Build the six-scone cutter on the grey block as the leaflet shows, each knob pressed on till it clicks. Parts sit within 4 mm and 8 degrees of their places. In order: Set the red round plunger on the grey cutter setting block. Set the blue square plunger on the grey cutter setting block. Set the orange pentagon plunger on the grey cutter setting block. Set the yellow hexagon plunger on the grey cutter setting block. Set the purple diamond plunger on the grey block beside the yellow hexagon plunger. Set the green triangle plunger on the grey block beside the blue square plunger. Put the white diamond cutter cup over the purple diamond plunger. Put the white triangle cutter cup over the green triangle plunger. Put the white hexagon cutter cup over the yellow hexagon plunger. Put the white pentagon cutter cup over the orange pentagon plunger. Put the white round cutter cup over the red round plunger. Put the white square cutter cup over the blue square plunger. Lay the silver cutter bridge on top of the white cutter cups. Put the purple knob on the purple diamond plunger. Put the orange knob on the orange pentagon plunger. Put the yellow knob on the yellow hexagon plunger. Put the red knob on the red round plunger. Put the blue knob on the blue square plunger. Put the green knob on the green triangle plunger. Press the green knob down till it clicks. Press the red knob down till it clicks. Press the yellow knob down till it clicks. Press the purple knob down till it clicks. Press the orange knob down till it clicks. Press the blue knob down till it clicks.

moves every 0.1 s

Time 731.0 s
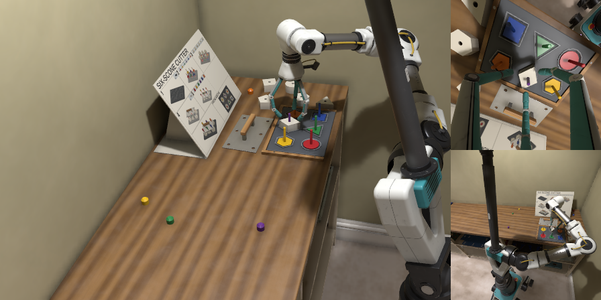C536 R539749643499600501462500408064t500462699i534519700m467519699e627701654

R522478519499522500500e519499499
R526484523500522499500e521500499
R528488524500522499500
R528491524500522499500
R528494525500523500500
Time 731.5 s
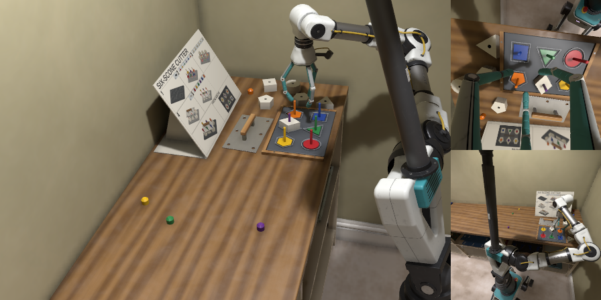C536 R550743654500600500432500426064t500462699i534519700m467519699e636701654

R528495525500523500500
R528496525500522500500
R528497525500522500500
R528498525500522499500
R528501524501523499500
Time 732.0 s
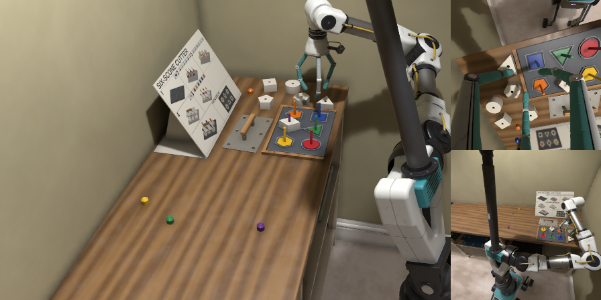C536 R563742666500600500411500454064t500462699i534519700m467519699e646706654

R527505524501522499500e519511498
R524513521501519500500
R520520517500514500500
R513522510500508500500
R506520504
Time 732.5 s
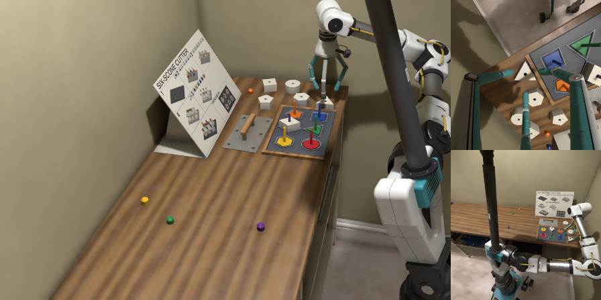C536 R572749674500600500403500476064t500462699i534519700m467519699e654712653

R502511500
R500505498
hold
hold
hold
R500505498t500504501i496498500m503498501
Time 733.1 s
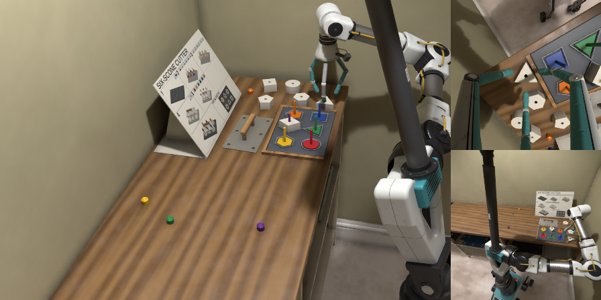C536 R572752675500600500403500476064t500462699i534519700m467519699e655714653

R500511498m504498501
R500518498500499500500t500505500i495497500
R500520499t500505500i495497500m504498500
R501517498t500505499i495497499m505497499
R501512498t500502500i498499500m502499500
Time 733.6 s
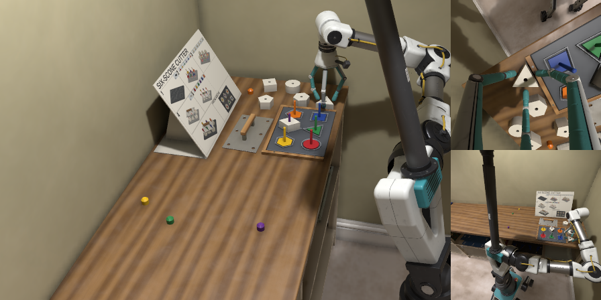C536 R572760675500600500403500476049t500469700i527515700m473516700e657717653

hold
R500501499
hold
hold
Rt500506500i495497500m505497500
Rt500511500i491495500m510494500
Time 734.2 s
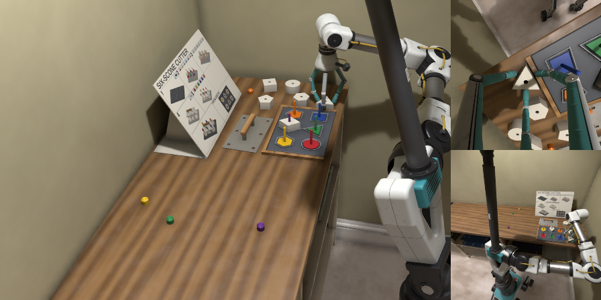C536 R572761675500600500403500476046t500471700i525515700m474515700e657717653

Rt500505499i494496499m506496499
Rt500501500i499499500m501499500
Rt500504499i495497498m505497498
Rt500511498i489494497m512494497
Rt500515496i482490494m519489494
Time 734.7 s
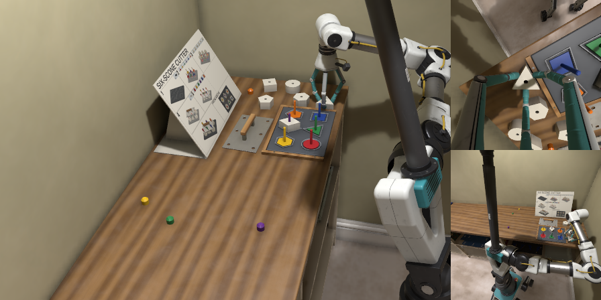C536 R572761675500600500403500476033t500478699i520512699m480512699e657717653

Ri482489494
R500493498500501500500i482489494m518489494
R500482498500502500500
R498467493500506500500i482490494
R496454485501512500500e488480500
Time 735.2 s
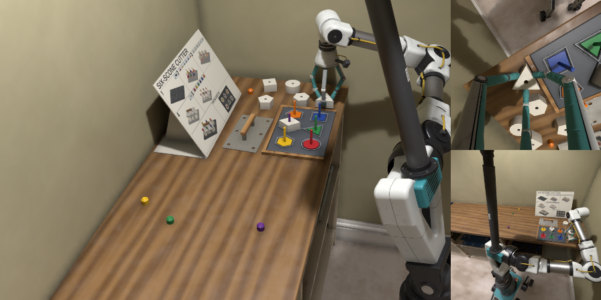C536 R572756674500600500402500478032t500478699i520511699m481512699e656716653

R492449473500516500500e486474499
R487453461500519500500
R484464451500519500500
R481474445500519500500
R480482442500519500500
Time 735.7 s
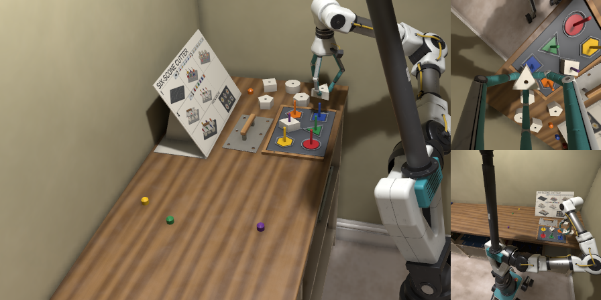C536 R566738657500600501400500506032t500478699i520511699m481511699e649704652

R480488440499519500500e483479497
R481496446499517500500e486480496
R485506455499512500500
R491513470499507500500
R496516484
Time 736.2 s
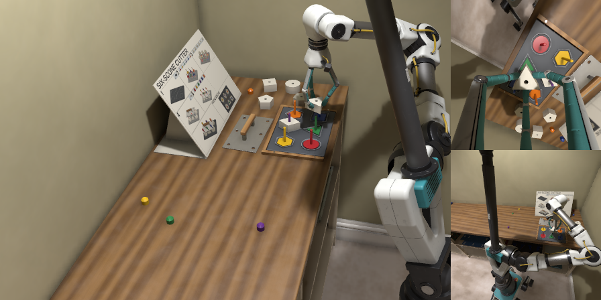C536 R558738636501600501404500528032t500478699i520511699m481511699e642696651

R499512494
hold
hold
hold
R501508499500500501500
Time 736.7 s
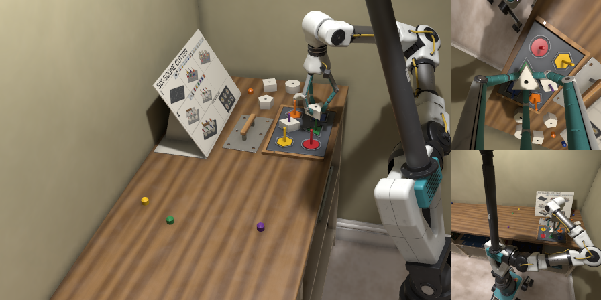C536 R558742634500600500404500529032t500478699i520511699m481511699e643698652

R501517499501500501500
R501521499
R500519499
R500514498
R500512498
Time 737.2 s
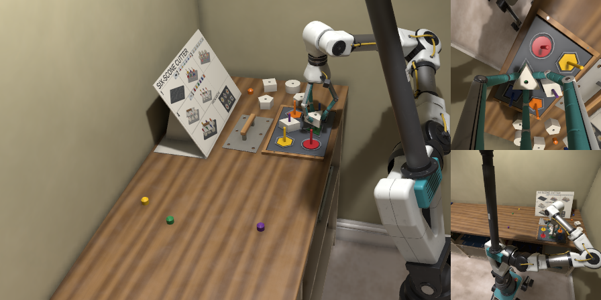C536 R558750635500600501404499529032t500478699i520511699m481511699e644702653

R501514498
R500517498
R500517498
R500515498
R500510499
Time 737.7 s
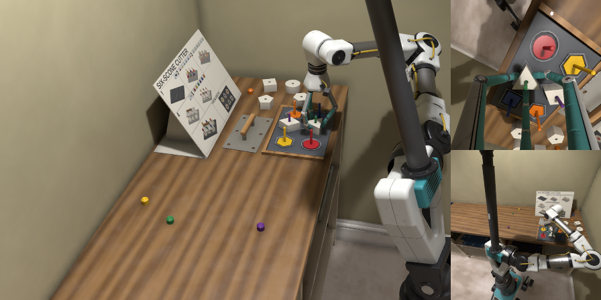C536 R558758634500600501404500529032t500478699i520511699m481511699e645705654

R500506499
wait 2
Rt500510497i486493496m514492496
Rt500503499i495498499m505497499
Rt500499500i501500500m499500500
Rt500499500i501500500m499501500
Rt500498500i502501500m499501500
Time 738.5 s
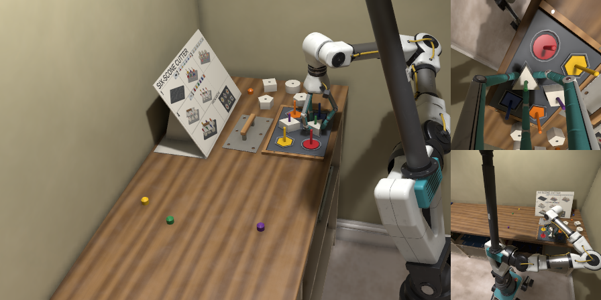C536 R558759634500600501404499529035t500477699i521512699m479512700e645706654

Rt500498500i502501500m498501500
Rt500494500i505503500m495502500
Rt500489500i509505500m491505500
Rt500488500i510506500m490506500
hold
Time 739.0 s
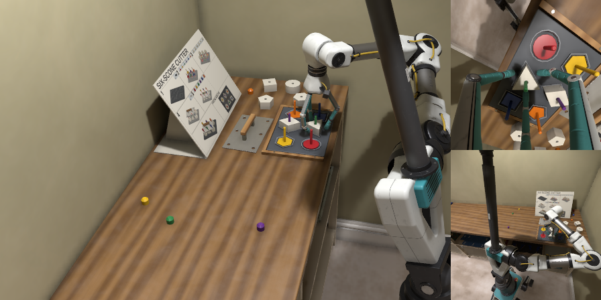C536 R558759634500600501404499529060t500464699i531518699m469518700e645706654

hold
hold
R501497499
R501487499e501494498
R501477502500501500500
R504473519500503500500
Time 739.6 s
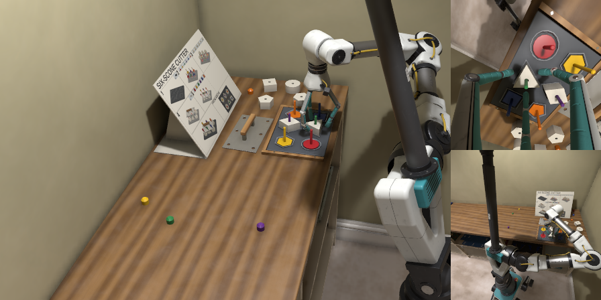C536 R558755635499600501404499529064t500462699i533519699m467519700e645704653

R508477540500505500500
R510484556500506500500
R508490562500507500500
R502493563500507499500e499503501
R494494563501507499500
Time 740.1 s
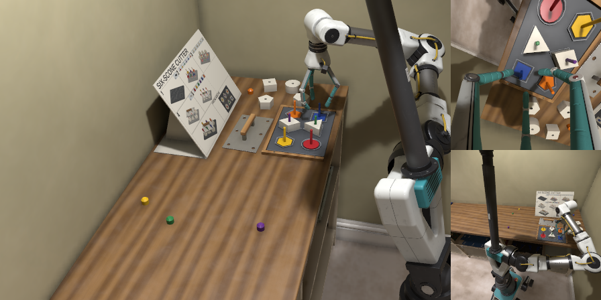C536 R561749658500600499407500538064t500462699i533519699m467519700e648706653

R485494560501507500500
R479496556501507500500
R479501548501506500500
R482506537
R489510522e487500501
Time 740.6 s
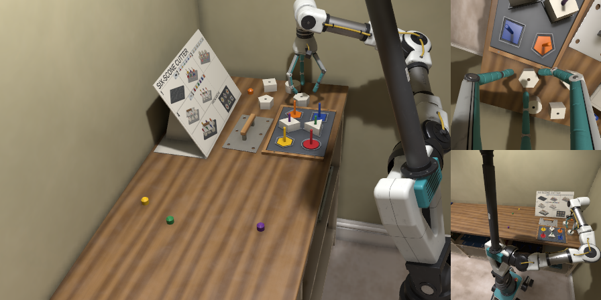C536 R553749682500600499411501546064t500462699i533519699m467519700e636703654

R495511509
R499508501
hold
R500500498
hold
hold
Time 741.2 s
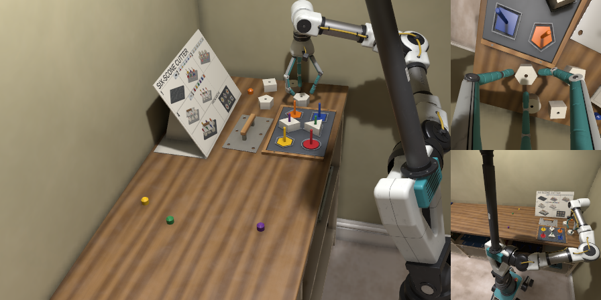C536 R552752685500600500411500546064t500462699i533519699m467519700e636704655

R500505499
R500511498501501500500
R500518498
R500519498
R500517498
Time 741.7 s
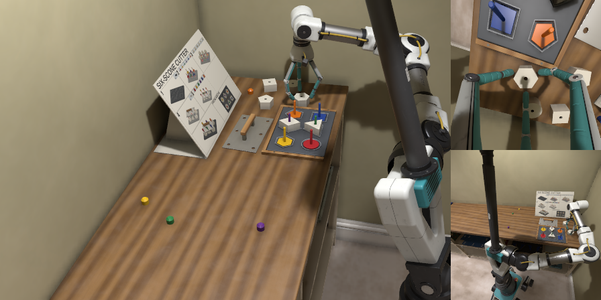C536 R551758685500600501412500547064t500462699i533519699m467519700e637706655

R500512499
hold
hold
hold
R500499498
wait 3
Rt500505500i495497500m505497500
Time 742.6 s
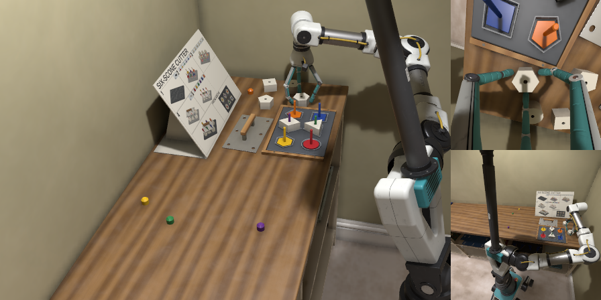C536 R551762685500600501412500547064t500462699i533519699m467519700e637708655

Rt500510500i491495500m509495500
Rt500504500i495497499m506496499
Ri499499500m501499500
Rt500503500i496497499m505497499
Rt500510498i488493497m512493497
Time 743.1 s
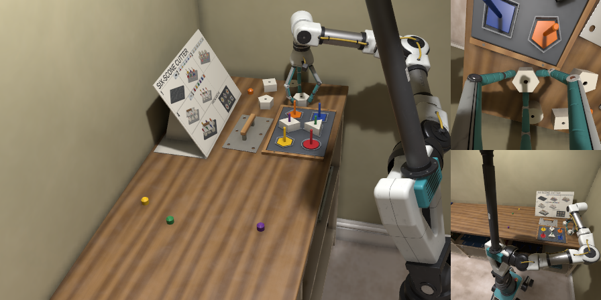C536 R551762685500600501412500547051t500468699i528516699m473516700e637708655

Rt500515497i482490496m518490495
Ri482490495m518490494
R501492498t500513497
R500481498500499500500
R498466494500498500500e492487497
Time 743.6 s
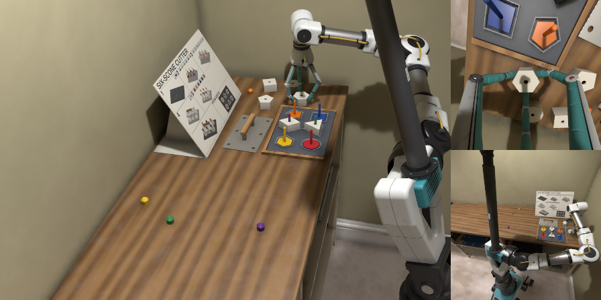C536 R551759685500600501412500547047t500470699i526515699m474515699e637707655

R493453487500497500500m517490495e486478495
R486449475500496500500
R477456462500496500500
R472470452500495500500
R469482446500495500500e478483494
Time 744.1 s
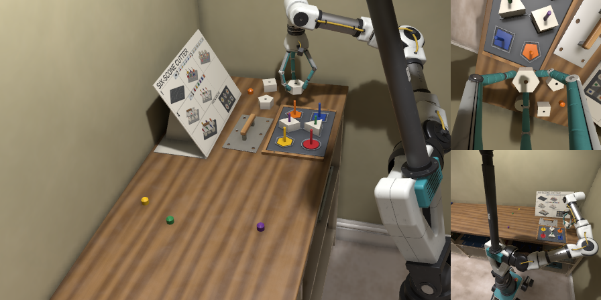C536 R544741674500600500409500542047t500470699i526515699m474515699e630697653

R471490442500495500500
R474493439500496500500
R479494437500496500500
R485494436499496500500e486488494
R490494435499495500500e488487493
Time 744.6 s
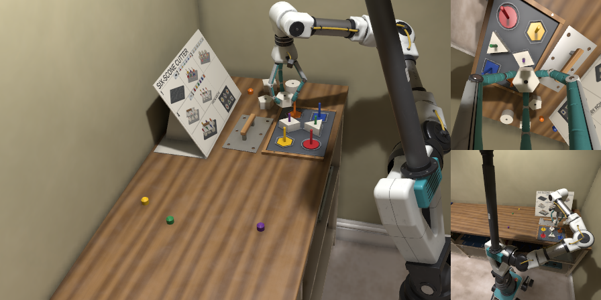C536 R533738647500600501406500535047t500470699i526515699m474515699e621691650

R494494435499495500500e490487493
R496498440499496500500e490490494
R497502449
R498507464499499500500
R499511480
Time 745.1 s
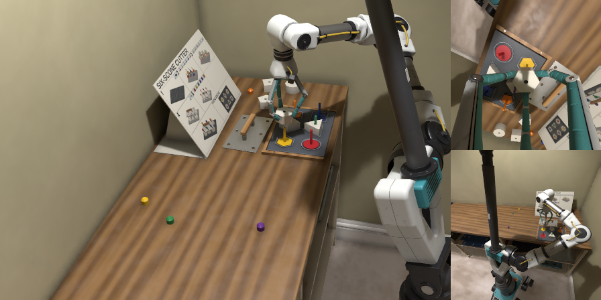C536 R531738622500600501405500530047t500470699i526515699m474515699e617685647

R500511492
R501506497
hold
hold
R501509498
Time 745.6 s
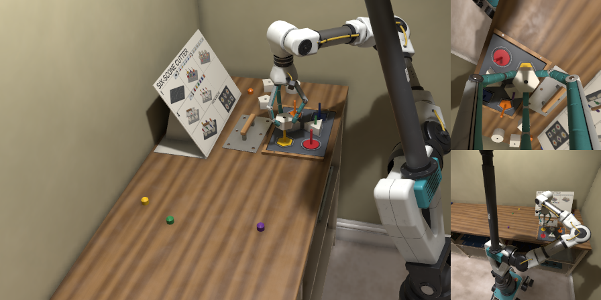C536 R531741620500600500405500530047t500470699i526515699m474515699e616686647

R501519498500499501500
R501523499
R500519499
R500514499500500500500
R500512498e501506503
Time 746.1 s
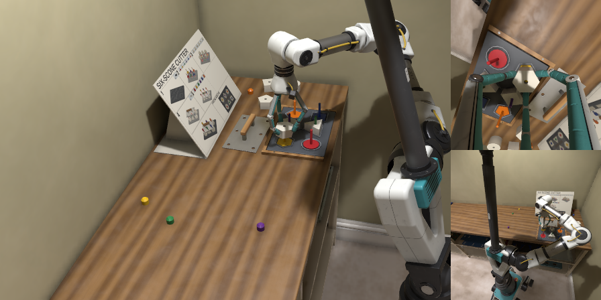C536 R531750620500600500404500529047t500470699i526515699m474515699e617690649

R501514499e502506503
R501517499e502506503
R501517499
R500515499
R500510499
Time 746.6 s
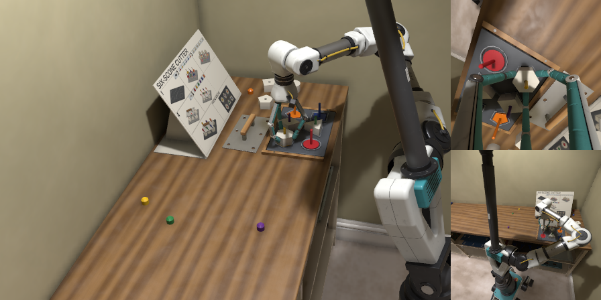C536 R531757620500600500404500529047t500470699i526515699m474515699e617692650

R500507499
hold
Ri482491495
hold
hold
R500499499
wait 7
Rt500509498i487493497m512493497
Rt500503499i496498499m504498499
R501500498t500499500i501500500m499500500
Rt500499500i501501500m499501500
Rt500498500i502501500m499501500
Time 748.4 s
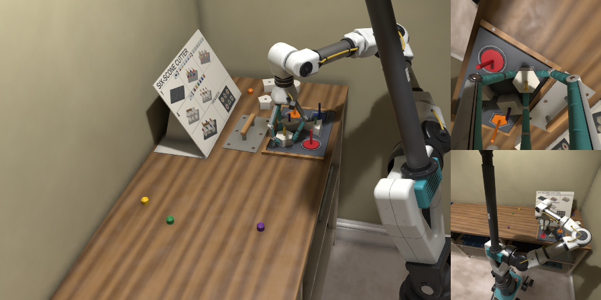C536 R531759621500600500404500529051t500469699i528516699m472516699e617693651

Rt500497500i502501500m498501500
Rt500494500i505503500m495503500
Rt500494500m495503500
Ri504502500
hold
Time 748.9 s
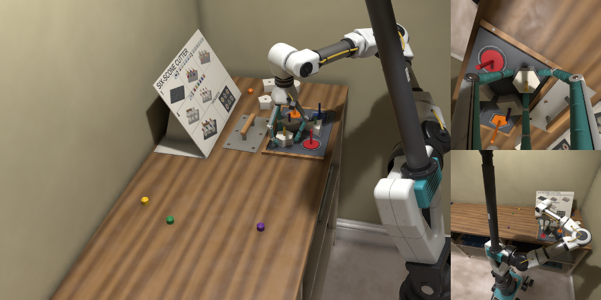C536 R531759621500600500404500529064t500462699i533519699m467519699e617693651

R500496499
R500487499
R500476501t500500501
R498464510500502500500
R495459523500503500500
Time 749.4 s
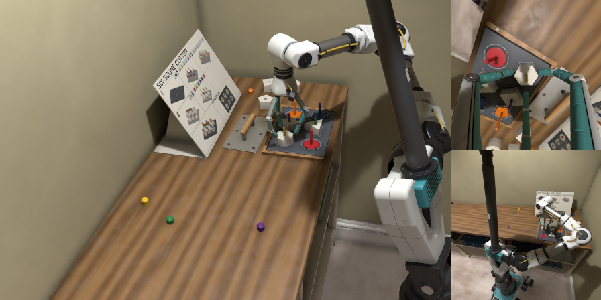C536 R530750623500600500405500531065t500461700i533520699m467519699e617691650

R492465538500504500500e498494497
R490477550500504500500e497499499
R489490556501504500500
R489498559501504500500
R489502559501504500500
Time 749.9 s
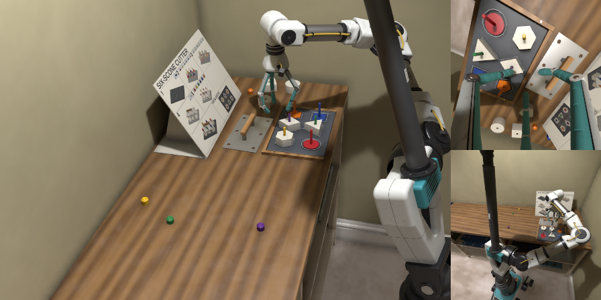C536 R525743646500600499407500536065t500462700i533520699m467519699e616691649

R489503559501504500500
R489504559501505500500e481507501
R489505558501504500500e479505499
R489505556501504500500
R489506553502504500500
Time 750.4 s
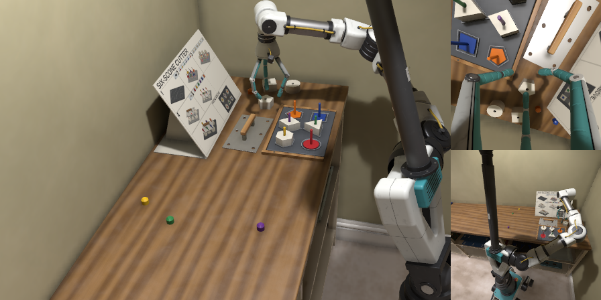C536 R520746673500600498409501542065t500462700i533520699m467519699e608693649

R491511545
R494513533
R497513518
R499511506
R500507500
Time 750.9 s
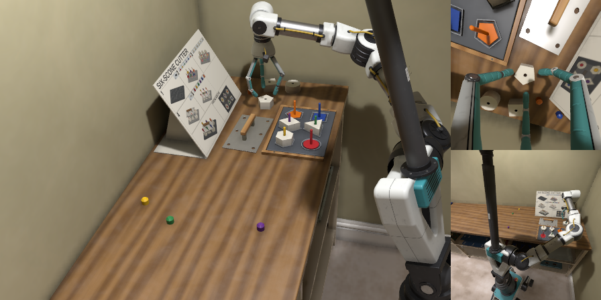C536 R518752685500600500410501544065t500462700i533520699m467520699e601697649

hold
hold
hold
R500505498
R501512498500501501500
R501518498e501508504
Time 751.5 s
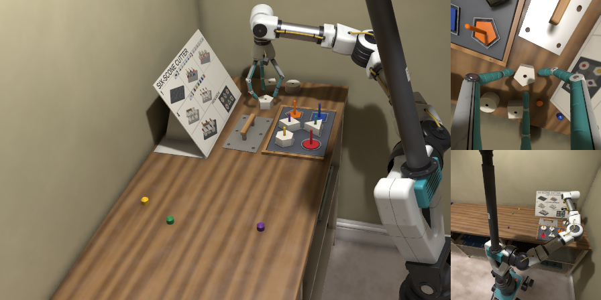C536 R518754685500600500410500544065t500462700i533520699m467520699e602699650

R501519499e502507503
R500516498
R501511498
R501505498
hold
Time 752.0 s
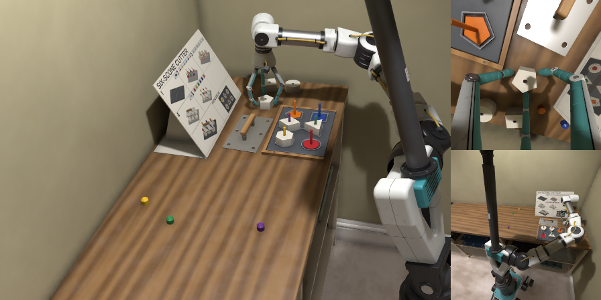C536 R518761685500600500411500545065t500462700i533520699m467519699e604701651

hold
hold
R501499499t500506500i496497501m504497501
Rt500511500i491494501m509494501
Rt500504499i496497499m504497499
Rt500509498i489494497m511494497
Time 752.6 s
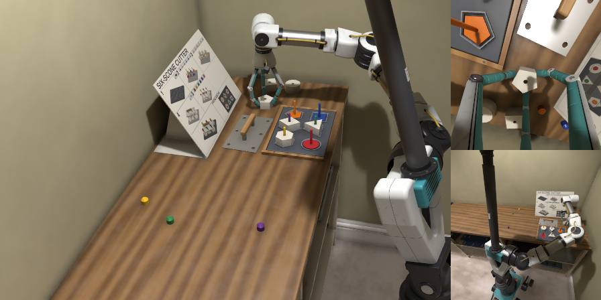C536 R518762685500600500411500545051t500468699i528516699m472516699e604701651

Rt500513496i484491495m516491495
Rt500515497i483490496m517490496
R501493498
R501483497500499500500
R506470492500497500500
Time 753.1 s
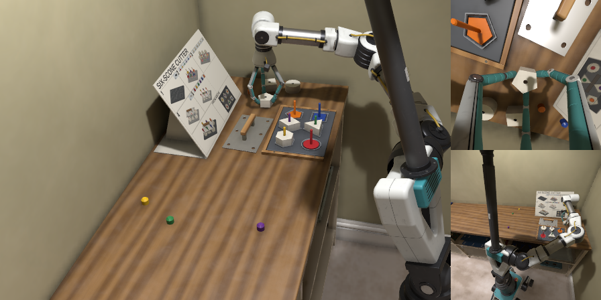C536 R518759685500600500410500544047t500471699i526515699m474515699e604700651

R516460482500495500500m515489496
R527458473500494500500
R535462466500493500500e536490502
R538469462500492500500e538491502
R539474460500492499500
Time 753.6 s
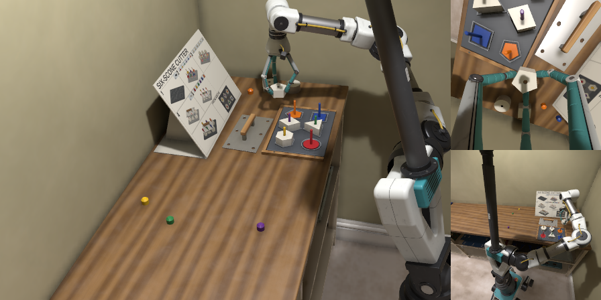C536 R531742672499600500406499535047t500470699i526516699m474515699e617695651

R537481462499494499500i485489496
R532489467499496499500
R524497476
R513505486
R505507494
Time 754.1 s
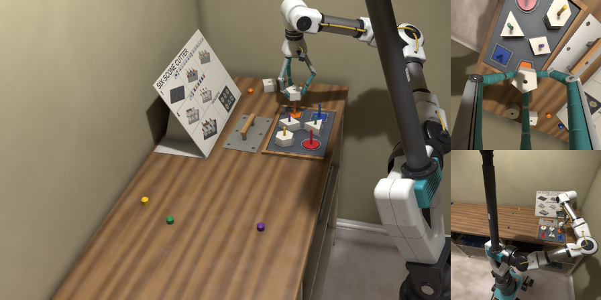C536 R543740661500600500405500530047t500470699i526515699m474515699e630696652

R501505498i486488496
hold
R500499498500499500500
hold
hold
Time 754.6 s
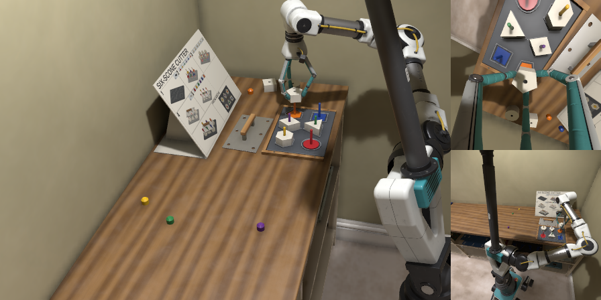C536 R543742661500600500404500529047t500470699i526514699m474515699e630697653

hold
R500508498m514489496
R500517498e504506502
R500522499
R500519499
R500515498
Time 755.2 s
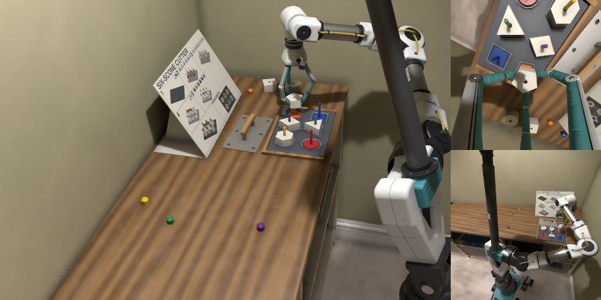C536 R542748661500600500404500529047t500470699i526514699m474515699e631699653

R501512499m513488496
R501514499
R500517498
R500518498
R500514499
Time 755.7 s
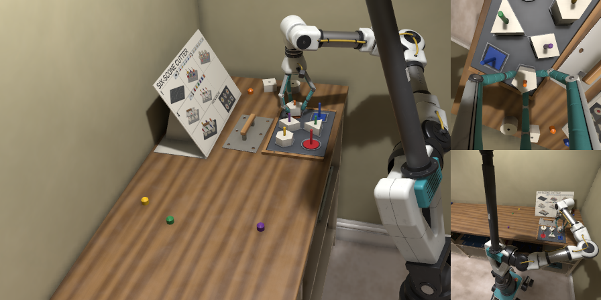C536 R542756661500600500404500529047t500470699i526514699m474514699e632702654

R501509499
R500506498
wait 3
Rt500511497i490491497m511491497
Rt500504499i497497499m504497499
Rt500499500i501500500m499500500
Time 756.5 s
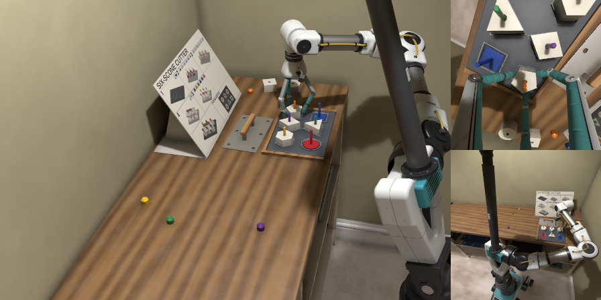C536 R542759661500600500404500529049t500468699i527515699m473515699e633704655

Rt500499500i501501500m499501500
Rt500499500i501501500m498501500
R501499499t500498500i502501500m498501500
Rt500495500i505503500m495503500
Rt500493500i507504500m494504500
hold
